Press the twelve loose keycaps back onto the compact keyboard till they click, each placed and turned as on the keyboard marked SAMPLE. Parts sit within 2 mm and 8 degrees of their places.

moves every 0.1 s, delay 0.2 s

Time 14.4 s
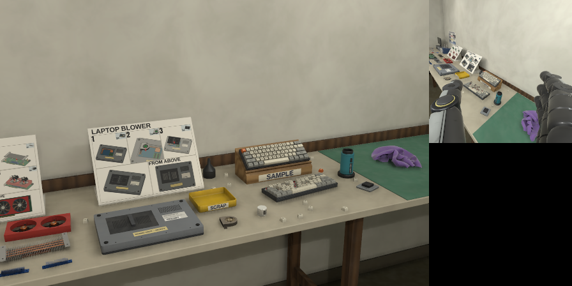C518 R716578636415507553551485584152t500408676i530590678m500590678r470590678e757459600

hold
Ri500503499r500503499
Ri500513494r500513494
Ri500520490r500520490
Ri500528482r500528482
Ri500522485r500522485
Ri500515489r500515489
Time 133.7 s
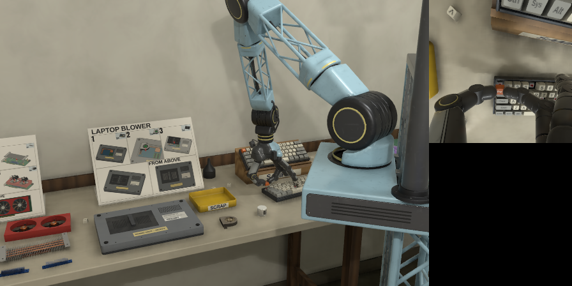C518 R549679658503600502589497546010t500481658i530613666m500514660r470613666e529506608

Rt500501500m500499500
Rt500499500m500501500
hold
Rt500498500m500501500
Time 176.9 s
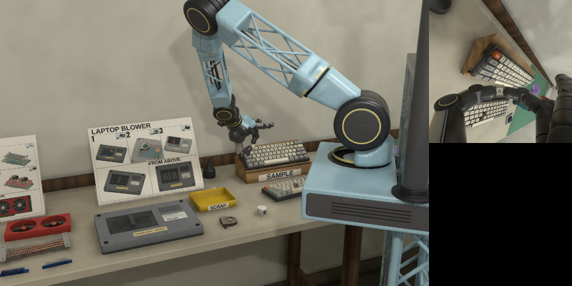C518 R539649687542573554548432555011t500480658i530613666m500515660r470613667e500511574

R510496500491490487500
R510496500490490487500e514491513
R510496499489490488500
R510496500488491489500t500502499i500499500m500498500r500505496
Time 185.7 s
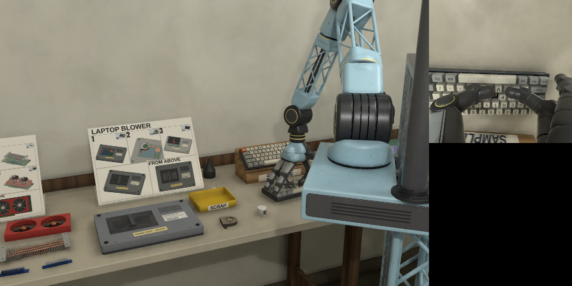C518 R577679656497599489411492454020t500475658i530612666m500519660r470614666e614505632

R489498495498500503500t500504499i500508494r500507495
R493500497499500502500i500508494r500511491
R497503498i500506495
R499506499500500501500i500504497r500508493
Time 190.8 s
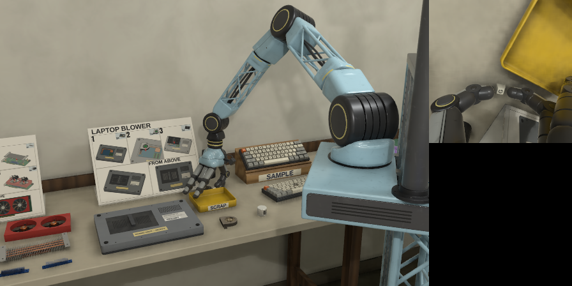C518 R497688670493600493431490428021t500477656i530625657m500521660r470622659e568529644

Rt500502502m500495500
Rt500502502m500495500
Rt500502502m500495500
Rt500499501m500498499r500502498
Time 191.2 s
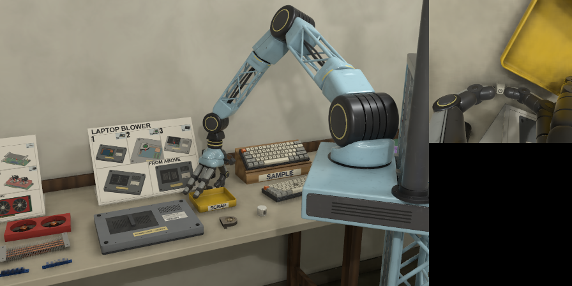C518 R497688670493600493431490428013t500479657i530625657m500516660r470622660e568529644

Rt500499500i500497503m500498498r500499500
Ri500495504r500498501
Rt500501501i500495504m500497499r500499501
Rt500501501i500496503r500501499
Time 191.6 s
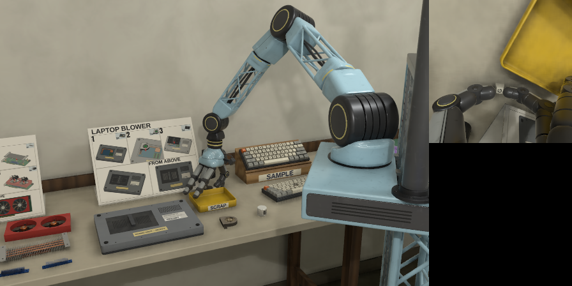C518 R497688670493600493431490428012t500479656i530624658m500514660r470619662e568529644

R500503499i500495504
Ri500494504r500501499
R500500499i500495504r500498501
R500496498r500496503
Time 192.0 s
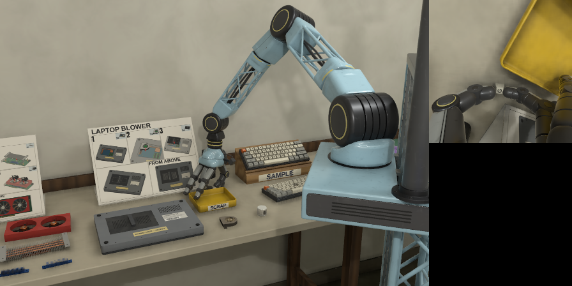C518 R497688670493599493431490428012t500479656i530617663m500514660r470618663e568529644

R502490498500500502500
R505485497501498505500t500503499r500497502
R509485495502496508500
R513487493503495511500
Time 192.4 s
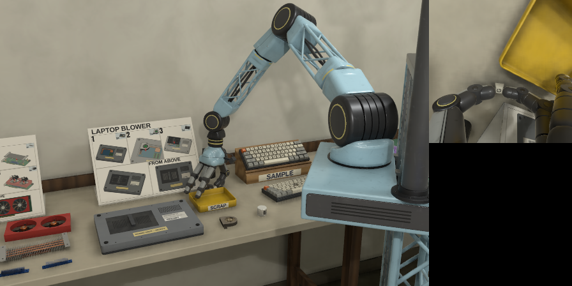C518 R497685670491599493432489428011t500479658i530614666m500513660r470615665e570528644

R514488492504495513500
R515487491504495514500
R515487491504495514500
R516487491505494514500
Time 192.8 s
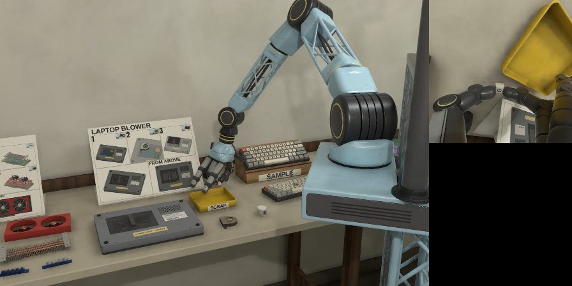C518 R502679667475597497439482422011t500479657i530613666m500514660r470613666e582521643

R517489490506494514500
R517490490507495513500
R519492490508495513500
R520493489509494512500
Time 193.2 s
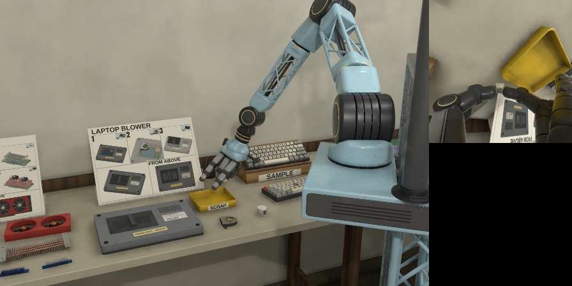C518 R508674663457590502450478416011t500479657i530613666m500514660r470613666e601517641

R524494487511493511500
R525493486513493509500
R528492487515493505500
R529491488515493501500
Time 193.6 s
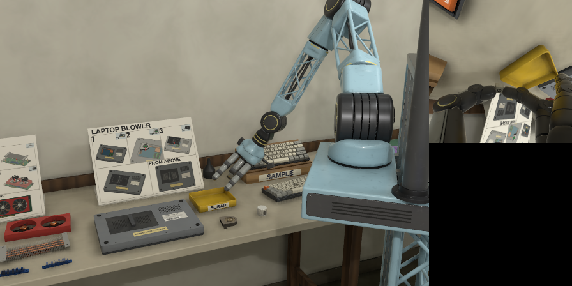C518 R519670658441580511463485408011t500480657i530613666m500514660r470613666e611512637

R528490490515493496500
R527490492515493492500
R525491494513494489500
R524492495511494486500e463475477
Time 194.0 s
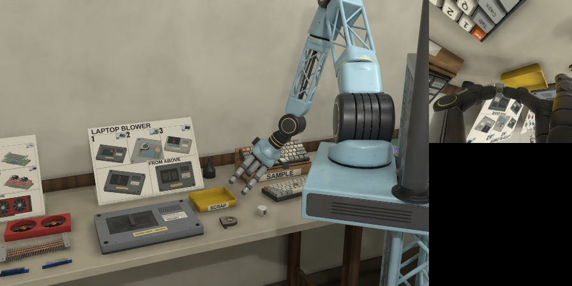C518 R529666655440577521471504404011t500480657i530613666m500514660r470613666e604503631

R523493497510494484500e461476476
R522494498509495484500e459480477
R521499499508495483500e457486480
R522504500506494482500e456492483
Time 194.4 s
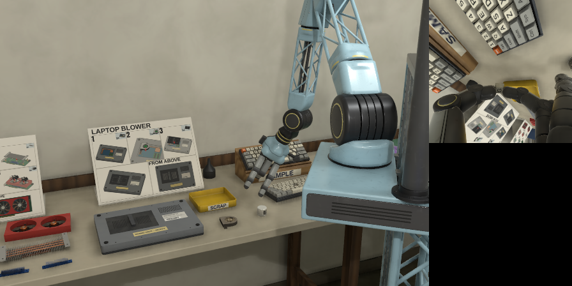C518 R540663653453583530484525405011t500480657i530613666m500514660r470613666e589492622

R522507502504494482500e458496487
R522508504502494482500e462499489
R523509505500493482500
R524510505497492483500
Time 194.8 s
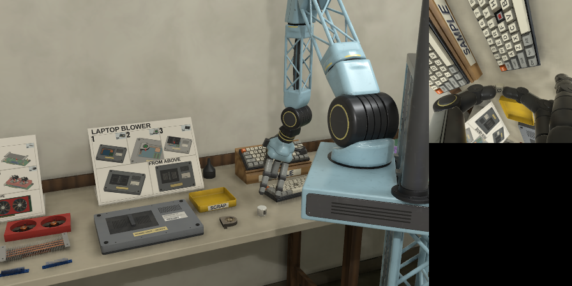C518 R551666654472590534503536407011t500480657i530613666m500514660r470613666e571488614

R525510506495491484500
R526511507493491486500
R522510507491492488500
R520509507490493491500
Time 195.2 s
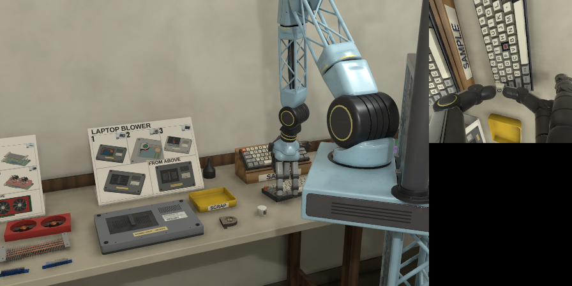C518 R561669656487595527521530407011t500480657i530613666m500514660r470613666e566489614

R518508507491493493500
R516506506492494495500
R512505505493495497500e545508514
R512505504493496497500e546510513
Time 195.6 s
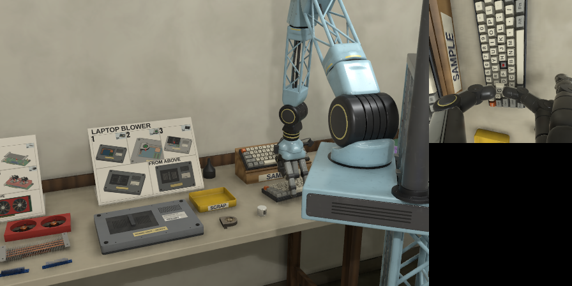C518 R569673659497599514534514407011t500480657i530613666m500514660r470613666e577492620

R513506505493495498500e547513513
R514506506492494498500
R513505505492495499500
R509503504494497499500
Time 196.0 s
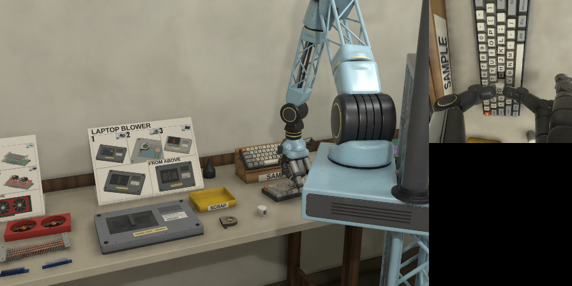C518 R575675661500600504541503409011t500480657i530613666m500514660r470613666e595496626

R504502501
R500501500499499500500
hold
hold
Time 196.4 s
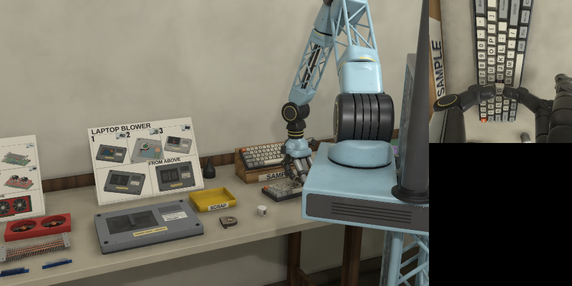C518 R578677662502600497545496411011t500480657i530613666m500514660r470613666e607501629

hold
hold
hold
hold
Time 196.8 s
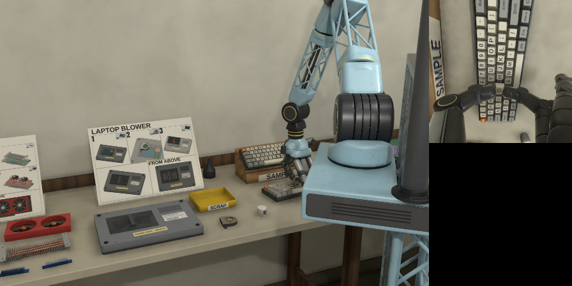C518 R578677662502600497546496411011t500480657i530613666m500514660r470613666e608501629

R500502500
R501505500e504505504
R501508500e506507506
R501508500e505508505
R500506500e502506504
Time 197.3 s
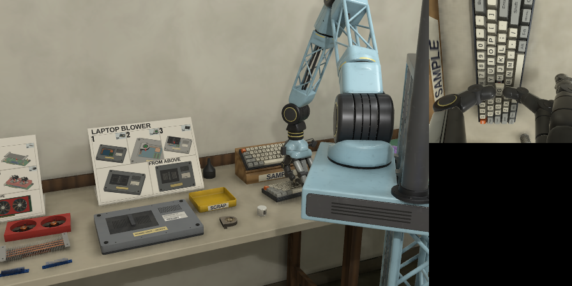C518 R578678662502600496546496411011t500480657i530613666m500514660r470613666e608502630

R499504500t500501499e500503503
R500502500t500501500m500499500e499501502
Rt500499500m500501500e499501500
hold
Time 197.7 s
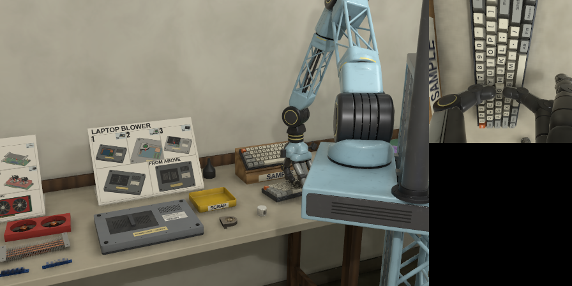C518 R578680662502600497546496411011t500480657i530613666m500514660r470613666e609505632

Rt500498500m500501500
Rm500502500
Rt500496501m500503500
Rt500496501
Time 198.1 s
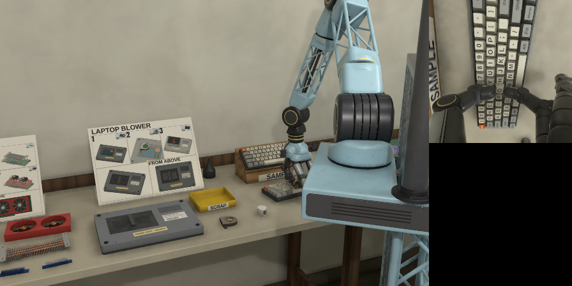C518 R578680662502600497546496411012t500479657i530613666m500515660r470613666e609505632

Rt500496501m500503500
Rt500496501
hold
hold
Rm500500501
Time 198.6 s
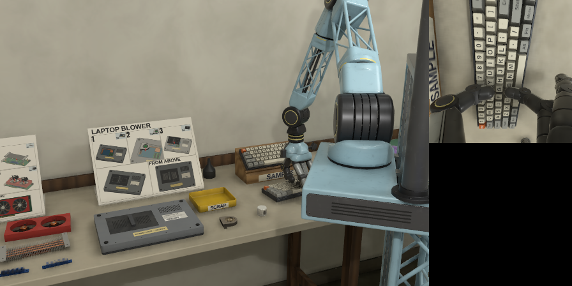C518 R578680662502600497546496411019t500476657i530613666m500518660r470613666e609505632

Rm500499500
Rt500498502
Rt500499502
R500498499498500499500
R502495496496500498500
R504494492495500498500i500501499r500501499
R505495489495500497500t500503499i500506496m500502500r500506496
R505497489495500498500t500504499i500508493r500509494
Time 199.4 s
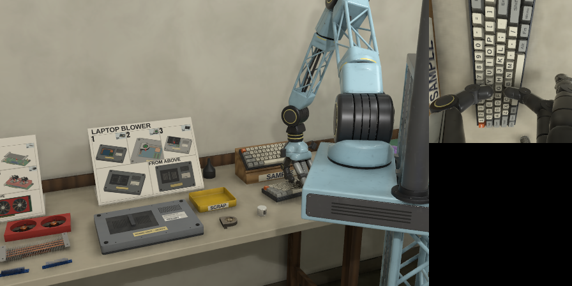C518 R578679661503600494545493411020t500474658i530613666m500517660r470613666e610505632

R503500492496500498500t500504499i500509493r500509493
R502503497i500506495
R500506500i500504497r500504497
R500508501i500501499r500504496
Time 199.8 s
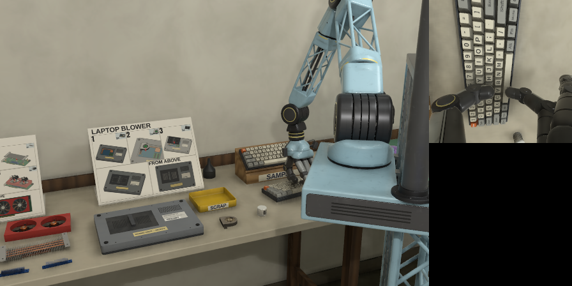C518 R581678657506599488545486412019t500477658i530620661m500519660r470621660e613505631

R500509501i500501499r500503497
R500508500
Rt500498503i500502498
Rt500497504
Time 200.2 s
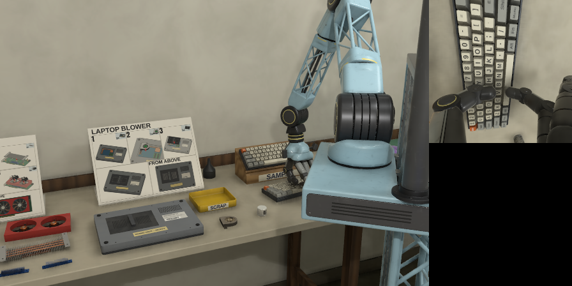C518 R580680658506599488545486412016t500480655i530623659m500519660r470624657e612506633

R501505498
Rt500496505
R501502498
R501498498t500496506i500503497
R501490499499500500500t500496506
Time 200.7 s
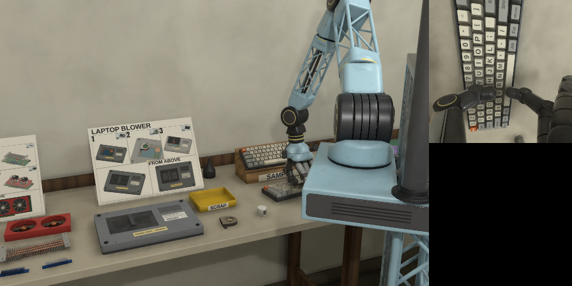C518 R580680658506599489545487412015t500481655i530622659m500519660r470624657e611506633

R501482499500501500500t500494504m500502500
R503477497503503501500t500494500m500505500
R504478495506506503500t500493497m500508500
R507480494509508504500t500491498m500511500
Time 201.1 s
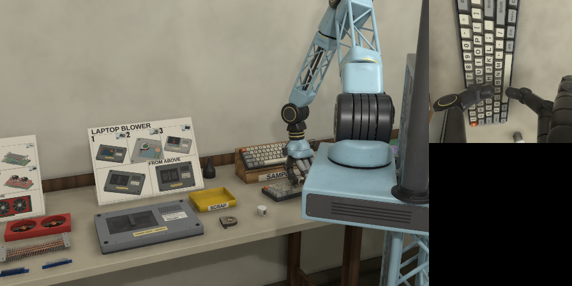C518 R581676657506599488544487411020t500476661i530622659m500520660r470624657e613503630

R509481493510510504500t500490499m500512500
R509482492511511503500t500489505m500512506
R509483491512511503500t500488510m500511510
R506486493510509502500t500488515m500507513
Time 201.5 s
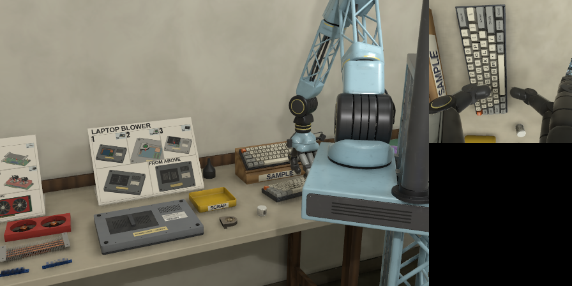C518 R583668655501600500534499406039t500468659i530622659m500530660r470624657e612492620

R505489495507507502500t500488513m500509512
R504492496506505501500t500490508m500510508
R504493496505504500500
R501494498504503500500
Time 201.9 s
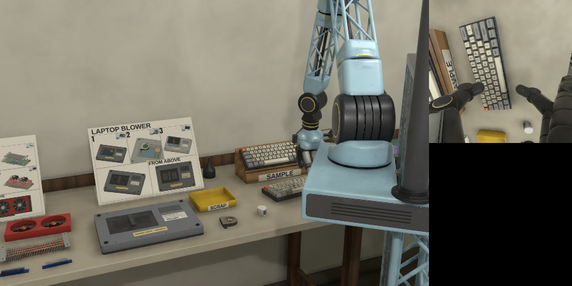C518 R586662653497599514521514403066t500453673i530622659m500543674r470624657e599482611

hold
hold
R500500500
hold
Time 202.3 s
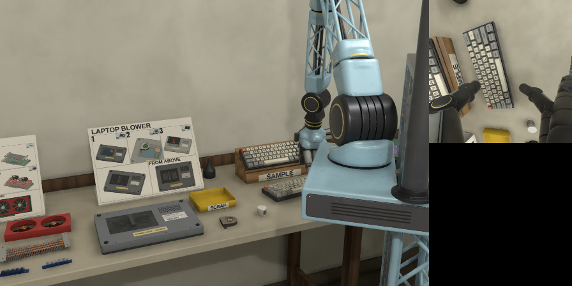C518 R588660652497598520516520403081t500446676i530622659m500550678r470624657e589480607

hold
hold
hold
hold
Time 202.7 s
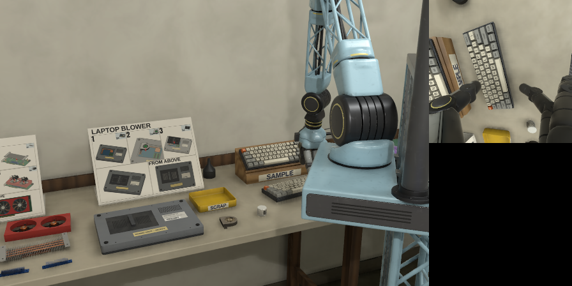C518 R588659652498598520516520403080t500447676i530622659m500550678r470624657e589480607

hold
hold
hold
hold
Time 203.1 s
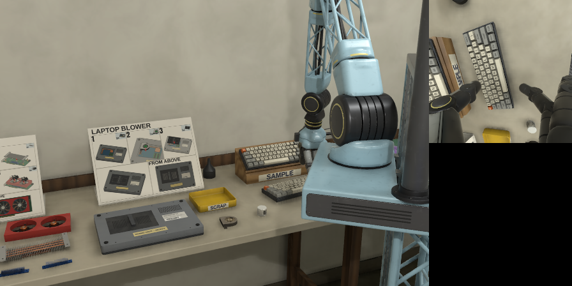C518 R588660652498598520517520403080t500447676i530622659m500550678r470624657e589480607

hold
hold
hold
hold
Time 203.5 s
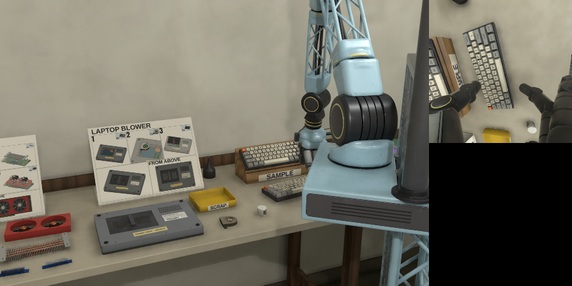C518 R588660652498598519517520403080t500447676i530622659m500550678r470624657e589480607

done
